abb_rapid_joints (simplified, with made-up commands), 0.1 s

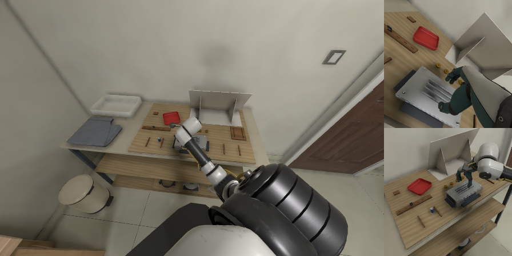R joints 10 16 101 -9 -83 43, 471 -384 108, 1 0 -100, 73 -69 1, 57, tips 15 11 124, 24 83 125, 6 83 125, -10 40 66, -22 39 59. Torso joints 414. Base. Head -39 45. Camera 57 -54 719, 54 -44 -72, -63 -78 0
MoveAbsJ [10.0,16.2,101.2,-9.1,-83.2,43.5], v10, fine, tool0;
g_MoveTo 57.3;
Set_thumb [14.7,10.7,124.1];
Set_index [23.6,83.0,125.3];
Set_middle [6.1,83.0,124.9];
Set_ring [-9.9,39.9,65.8];
Set_little [-21.5,38.9,59.3];
Set_torso [414.3];
Set_base [0.0,0.0,0.0];
Set_head [-39.0,45.4];

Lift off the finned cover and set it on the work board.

MoveAbsJ [10.1,15.1,101.2,-11.1,-84.5,44.8], v80, fine, tool0;
g_MoveTo 57.1;
Set_thumb [14.8,10.8,124.1];
Set_index [23.6,83.4,125.4];
Set_middle [6.1,83.5,124.9];
Set_little [-21.3,38.8,59.3];
